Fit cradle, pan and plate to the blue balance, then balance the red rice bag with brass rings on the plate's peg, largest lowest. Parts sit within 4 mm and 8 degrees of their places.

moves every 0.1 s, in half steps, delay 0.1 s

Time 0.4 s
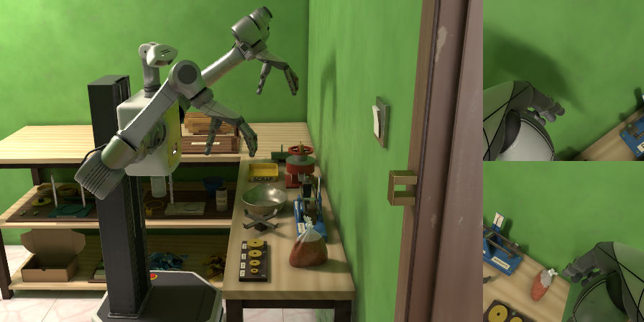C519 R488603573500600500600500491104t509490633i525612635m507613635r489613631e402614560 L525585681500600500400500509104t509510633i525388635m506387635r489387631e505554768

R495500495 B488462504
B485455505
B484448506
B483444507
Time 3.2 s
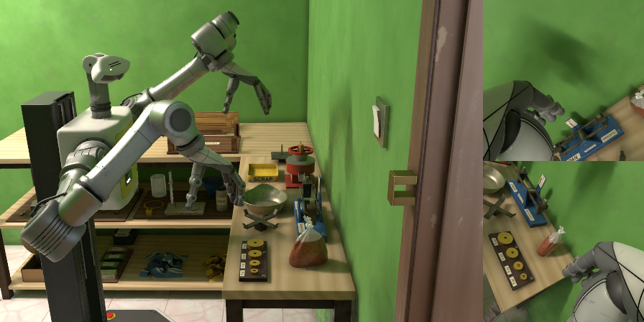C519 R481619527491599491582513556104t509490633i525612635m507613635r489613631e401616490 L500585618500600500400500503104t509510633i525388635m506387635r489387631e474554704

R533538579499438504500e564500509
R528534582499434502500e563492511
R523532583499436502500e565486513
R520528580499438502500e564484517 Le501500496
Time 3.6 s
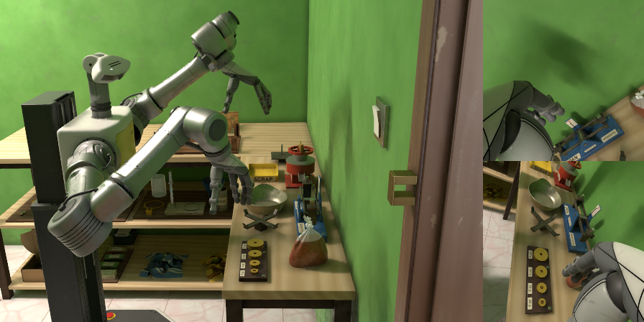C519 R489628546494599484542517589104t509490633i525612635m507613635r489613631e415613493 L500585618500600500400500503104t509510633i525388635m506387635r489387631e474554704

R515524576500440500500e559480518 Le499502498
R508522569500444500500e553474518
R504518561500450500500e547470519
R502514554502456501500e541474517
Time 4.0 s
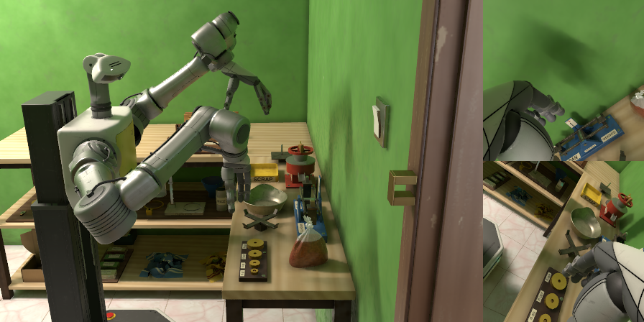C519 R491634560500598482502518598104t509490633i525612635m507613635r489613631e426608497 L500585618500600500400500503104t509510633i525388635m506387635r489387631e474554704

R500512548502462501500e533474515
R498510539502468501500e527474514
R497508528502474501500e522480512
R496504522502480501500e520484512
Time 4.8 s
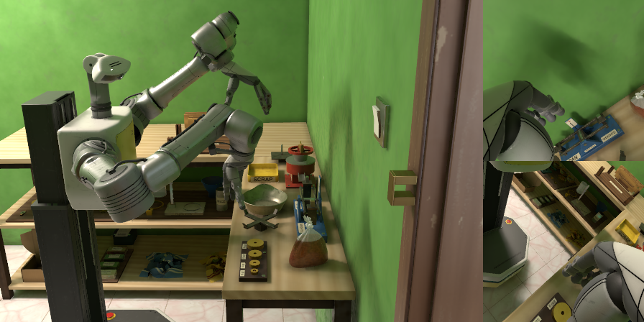C519 R491636569504598483475517595104t509490633i525612635m507613635r489613631e434600501 L500585618500600500400500503104t509510633i525388635m506387635r489387631e474553704

hold
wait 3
R495496503
hold
R497498503
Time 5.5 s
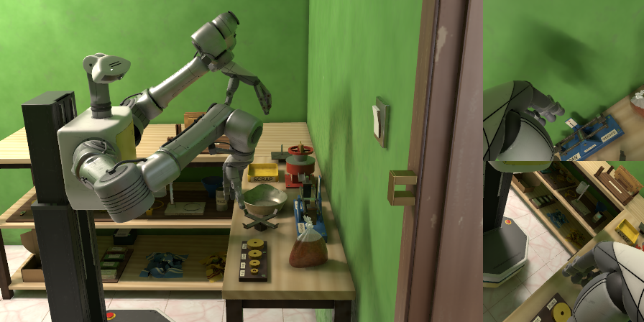C519 R491636569504598483475517595104t509490633i525612635m507613635r489613631e434600501 L500585618500600500400500503104t509510633i525388635m506387635r489387631e474553704

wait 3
Rr500496501
Rr499475498
Ri501500500r499439478
Rr500437450
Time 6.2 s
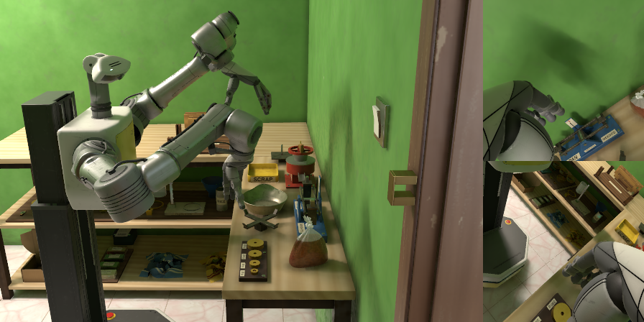C519 R491636569504598483475517595104t509490633i525612635m507613635r487583628e434600501 L500585618500600500400500503104t509510633i525388635m506387635r489387631e474553704

Rr502461445
Rr502490462
Rr501500486
Rr500500496
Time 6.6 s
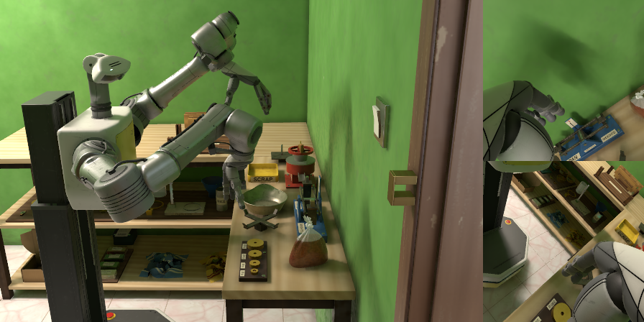C519 R491636569504598483475517595104t509490633i526612635m507613635r489544574e434600501 L500585618500600500400500503104t509510633i525388635m506387635r489387631e474553704

hold
Li498500500m499510500r500504501
Li495500500m499537491r499525499
Li493500500m499559467r499561478
Li494500500m501551450r500563450
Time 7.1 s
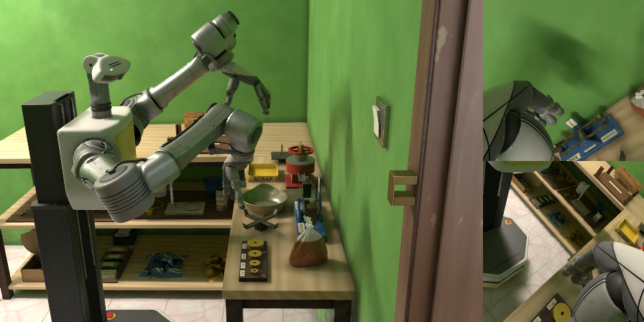C519 R491636569504598483475517595104t509490633i526612635m507613635r489543572e434600501 L500585618500600500400500503087t509510633i520388635m506426625r487417629e474553704

Li496500500m501527460r502539444
Lm501507477r502511463
Lm501501491
Lr500500496
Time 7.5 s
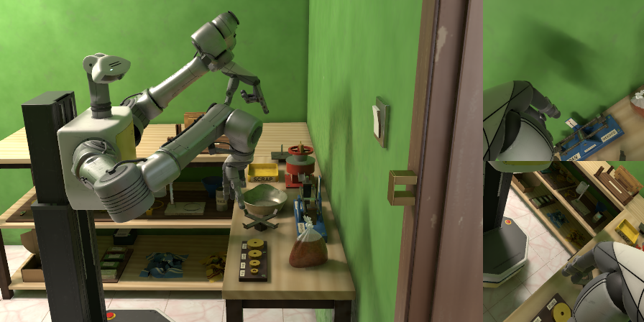C519 R491636569504598483475517595104t509490633i526612635m507613635r489543572e434600501 L500585618500600500400500503073t509510633i516389635m506453583r489457574e474553704

L497502503t501496501i500503501m500500498
L499512504t501492501i500506501
L503528505t502490500i500509500
L505554505500502500500t502490500i500510500
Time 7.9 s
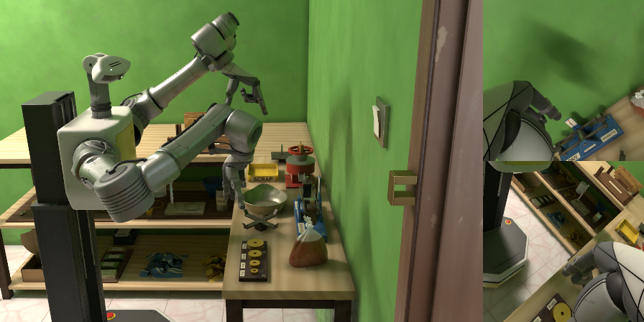C519 R491636569504598483475517595104t509490633i526612635m507613635r489543572e434600501 L500587618500600500400500503064t510504634i516395636m507453580r489457572e475555704

L508574508500504500500t502490500i500509500
L510588509500506500500t502490500i500510500
L510594509500506500500t502489500i500511500
L510596509498506499500t502489500i500510499
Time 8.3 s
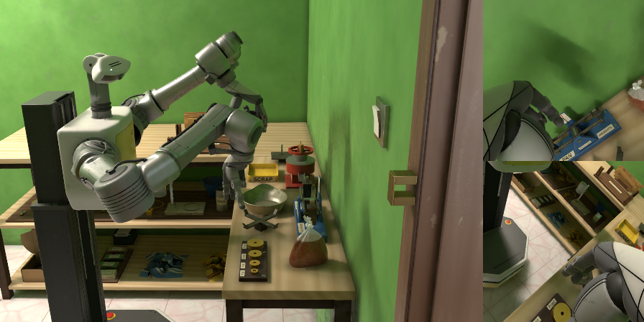C519 R491636569504598483475517595104t509490633i526612635m507613635r489543572e434600501 L503604619500600501400500506045t512492634i517407636m507453580r489457572e480564708

L510596509498506499500t500498500i500501500r500500499
L510598509500506500500t501487499i501512499m500500498r500500498
L511596507500506500500t500501500i500502500m500501500r501500500
L511596507500506500500t500499500i499502500m500500501
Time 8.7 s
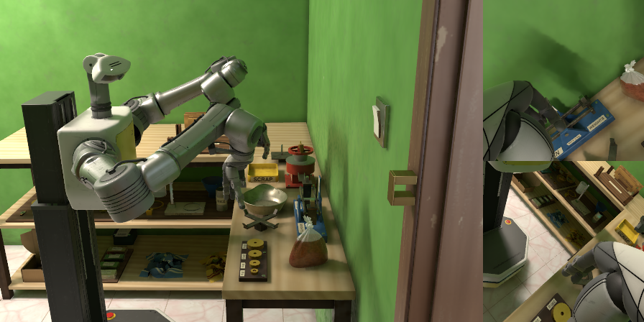C519 R491636569504598483475517595104t509490633i526612635m507613635r489543572e434600501 L506626621500600500401500511029t513481634i517418635m507453579r489457571e485576711

L510596509500506500500t499502500i499497500m500500501r500500501e521566508
L510596509498506499500
L510594509498506499500
L510588509
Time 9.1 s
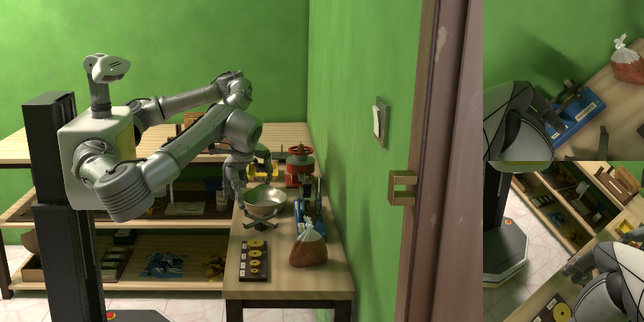C519 R491636569504598483475517595104t509490633i526612635m507613635r489543572e434600501 L509648622500600500401500515031t513482634i516417635m507453580r489457571e489589713

L508574508500504500500
L505552505
L501530504
hold
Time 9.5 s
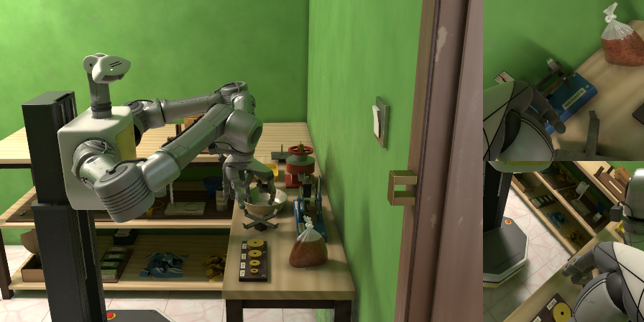C519 R491636569504598483475517595104t509490633i526612635m507613635r489543572e433600501 L510663623500600500402500518031t513482634i516417635m507453580r489457572e490596714

hold
hold
L499498502
hold
L499498504
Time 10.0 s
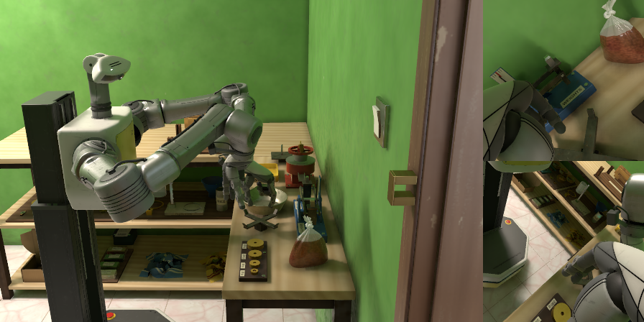C519 R491636569504598483475517595104t509490633i526612635m507613635r489543572e434600501 L511663623500600500402500518031t513482634i516417635m507453580r489457572e490596714

L497496503
hold
hold
L498508499
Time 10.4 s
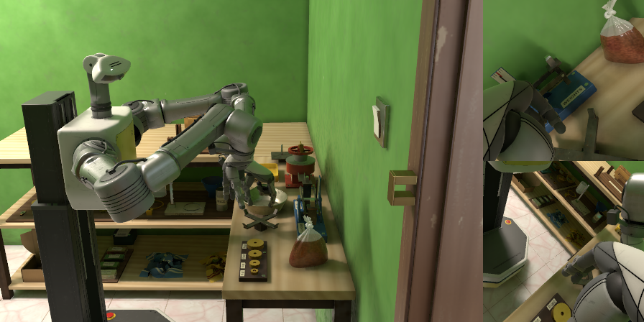C519 R491636569504598483475517595104t509490633i526612635m507613635r489543572e434600501 L510663623500600500402500518031t513482634i516417635m507453580r489457572e490596714

L498522499
L498536499
L499544498
L499544498
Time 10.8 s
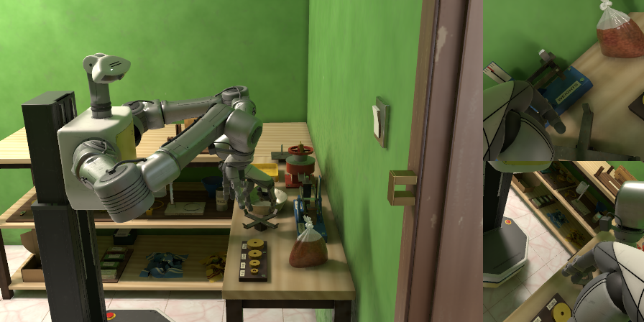C519 R491636569504598483475517595104t509490633i526612635m507613635r489543572e434600501 L510670623500600500402500517031t513482634i516417635m507453580r489457572e491601712

L498538499
L497530503
L497522503
L498512501
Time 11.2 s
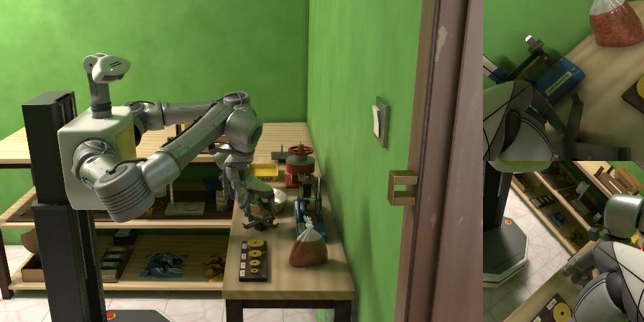C519 R491636569504598483475517595104t509490633i526612635m507613635r489543572e434600501 L510678622500600500402500518031t513482634i516417635m507453580r489457572e491605712

hold
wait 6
Lt500497500i500503500
Lt501495500i500505500
hold
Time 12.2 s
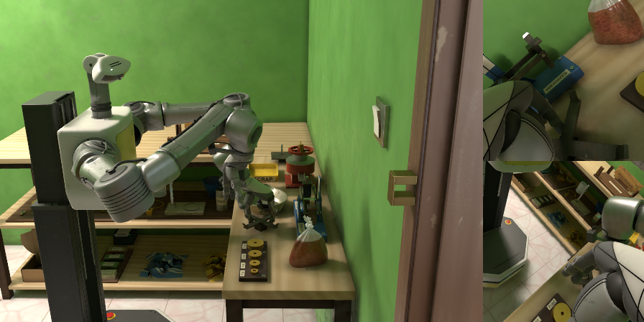C519 R491636569504598483475517595104t509490633i526612635m507613635r489543572e434600501 L510678622500600500402500518026t514479634i516420635m507453580r489457572e491605712

Lt501496500i500504500
Lt500502500i500504500
Li500504500
Lt500497500
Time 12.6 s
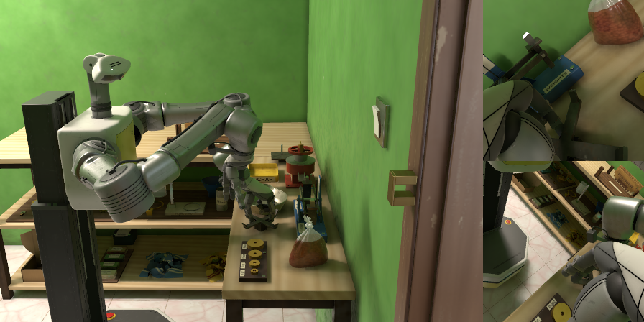C519 R491636569504598483475517595104t509490633i526612635m507613635r489543572e434600501 L510678622500600500402500518025t514479634i516423635m507453580r489457572e491605712

Lt501485497i501512497m500500497r500500497
Lt502476495i503521494
Lt502476494i503523493m500500496r500500497
L498490501t502475494i503524493m500500497r500500497
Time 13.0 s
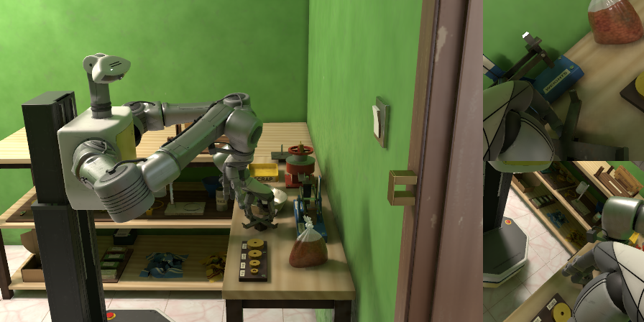C519 R491636569504598483475517595104t509490633i526612635m507613635r489543572e434600501 L510678622500600500402500518020t514475634i517425635m507453576r489457568e491605712

L498478501t502476494m500500497r500500497
L504464507498498499500t502476494m500500497r500500497
L514452516498496499500t502476493m500500497r500499497
L524442525500488500500t502475493m500500497r500499497
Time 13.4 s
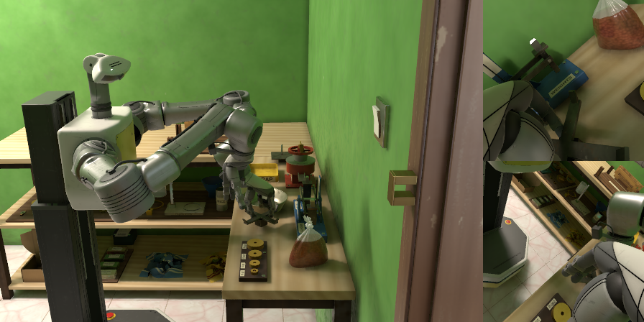C519 R491636569504598483475517595104t509490633i526612635m507613635r489543572e434600501 L512672624500600499401500516020t514475634i516425635m507453573r489456565e491601714

L531440529500476500500t502475493m500500497r500499497
L537436533500470500500t502476493m500500497r500499497
L542430536500466500500t502476493m500499497
L545428539502466501500t502476493r500499498
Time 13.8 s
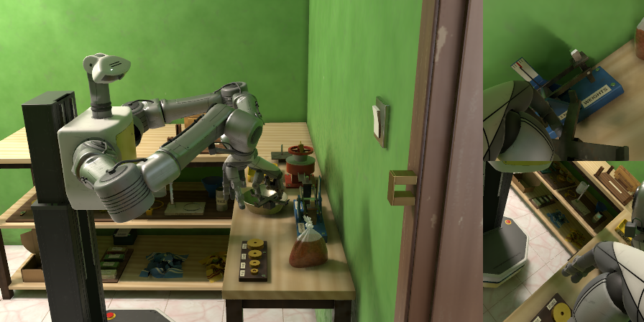C519 R491636569504598483475517595104t509490633i526612635m507613635r489543572e433600501 L522656632500600499400500492020t514475634i516425635m507452569r489455561e489593716

L549432542502466501500t501476493r500498499
L552440545501466498500t501476493
L557450549501466498500t501476493
L561460552501466498500t501476493
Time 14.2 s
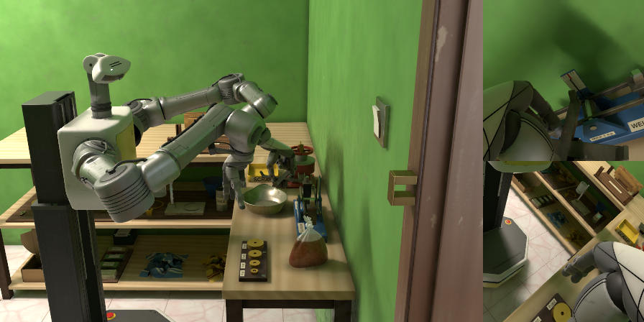C519 R491636569504598483475517595104t509490633i526612635m507613635r489543572e433600501 L532645640500600500405500469020t514475634i516425635m507452568r489453560e488587718

L564470556500466500500t501476493
L565480557500468500500t501476493
L564488555501470498500t501476493
L550492545501478498500t501476493
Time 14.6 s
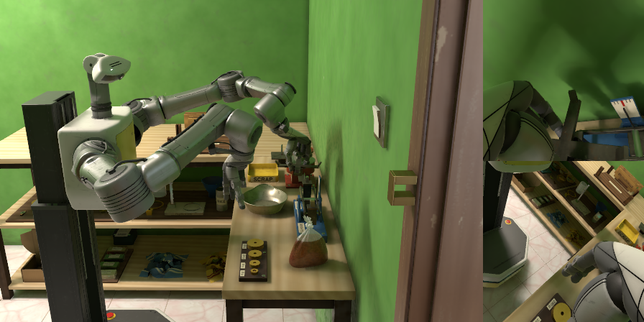C519 R491636569504598483475517595104t509490633i526612635m507613635r489543572e433600501 L548641653499600499416499445020t514475634i516425635m507452568r489453560e487586718

L533494530501488498500t501476493
L516496517t501476493i504524492
L504498507t500476493
L499498504t501476493
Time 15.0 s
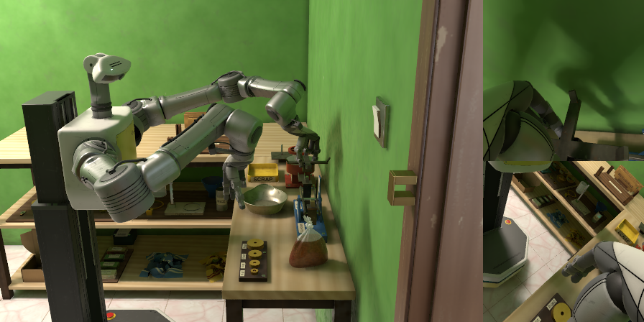C519 R491636569504598483475517595104t509490633i526612635m507613635r489543572e433600501 L552641656500600499418500442020t514475634i517425635m507452568r489453560e487586718

Lt500476493
Lt500476493i503524493
L498502501t500476493
L497510503t500476493
L497522503498498499500t501476493
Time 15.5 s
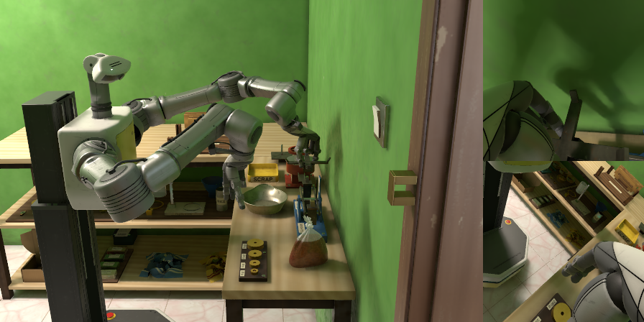C519 R491636569504598483475517595104t509490633i526612635m507613635r489543572e433600501 L552642656500600500418500443020t514475634i517425635m507452568r489453560e487587718

L497532503t500476493e506528502
L497536503t501476493
L498534501t501476493
L498528501t501476493
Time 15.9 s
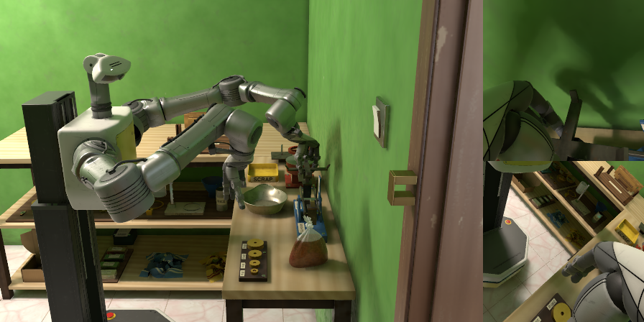C519 R491636569504598483475517595104t509490633i526612635m507613635r489543572e433600501 L552650656500600499419499442020t514475634i517425635m507452568r489453560e488592719

L497522503t501476493
L497514503t501476493
Lt501476493
Lt501476493
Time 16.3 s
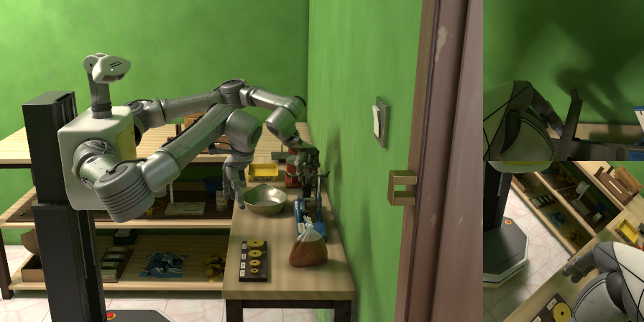C519 R491636569504598483475517595104t509490633i526612635m507613635r489543572e433600501 L552653656500600499419500442020t514475634i517425635m507452568r489453560e489593719

Lt501476493
Lt501476493
R497500510500498500500t501505501i500496501m500497500 Lt500488497i501512497
R498504522500496500500t501509501i500493501m500493500 Lt500499500i500501500
R500508539498488499500t502511500i500490500m500490500 L499498504t500501500i500499500
